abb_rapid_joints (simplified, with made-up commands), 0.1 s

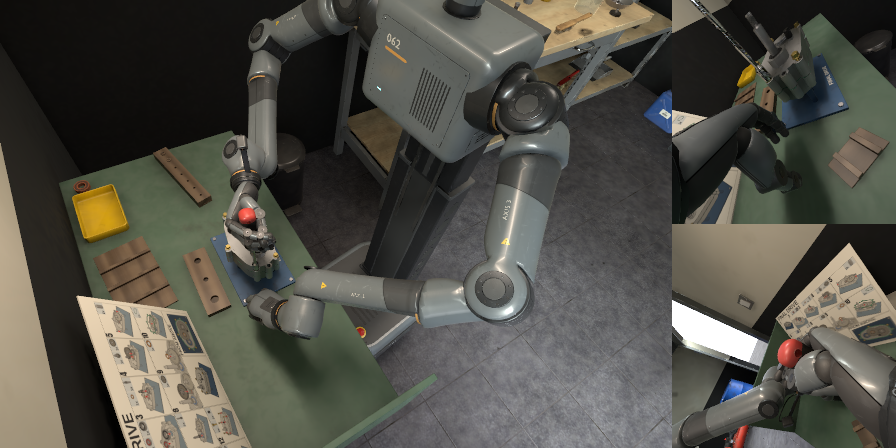R joints 18 52 -57 109 -6 10 151, 482 22 1136, -17 99 2, 95 17 -25, 0, tips 16 58 116, 23 44 120, 6 44 121, -13 53 120. L joints 52 47 -86 90 87 -26 -33, 514 71 879, 0 0 -100, -22 97 0, 58, tips 16 -9 124, 27 -84 125, 6 -84 125, -13 -40 67. Torso joints 843. Base. Camera 698 392 1807, -42 -39 -82, -77 63 10
T_ROB_R: MoveAbsJ [18.1,51.9,-56.8,109.5,-6.3,10.2,150.6], v10, fine, tool0;
T_ROB_R: g_MoveTo 0.0;
T_ROB_R: Set_thumb [16.1,58.1,116.2];
T_ROB_R: Set_index [23.3,44.1,119.9];
T_ROB_R: Set_middle [5.6,43.8,121.1];
T_ROB_R: Set_ring [-13.1,52.8,119.5];
T_ROB_L: MoveAbsJ [51.8,46.6,-85.9,90.4,86.7,-26.5,-33.0], v10, fine, tool0;
T_ROB_L: g_MoveTo 57.7;
T_ROB_L: Set_thumb [16.5,-9.4,123.5];
T_ROB_L: Set_index [26.9,-83.5,124.9];
T_ROB_L: Set_middle [5.6,-83.6,124.7];
T_ROB_L: Set_ring [-13.1,-40.3,66.9];
Set_torso [843.1];
Set_base [0.0,0.0,0.0];

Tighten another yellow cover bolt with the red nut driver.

T_ROB_R: MoveAbsJ [16.1,50.7,-55.3,110.5,-6.5,7.3,150.1], v80, fine, tool0;
T_ROB_R: Set_thumb [20.0,64.1,113.3];
T_ROB_R: Set_index [23.4,41.5,118.8];
T_ROB_R: Set_middle [5.6,42.6,120.9];
T_ROB_R: Set_ring [-13.2,52.4,119.3];
T_ROB_L: MoveAbsJ [51.8,46.5,-85.8,90.2,86.8,-26.5,-33.1], v10, fine, tool0;
T_ROB_L: g_MoveTo 58.2;
T_ROB_L: Set_thumb [16.5,-9.1,123.5];
T_ROB_L: Set_index [27.4,-83.7,124.9];
T_ROB_L: Set_middle [5.6,-83.8,124.7];
T_ROB_L: Set_ring [-13.2,-40.3,67.0];
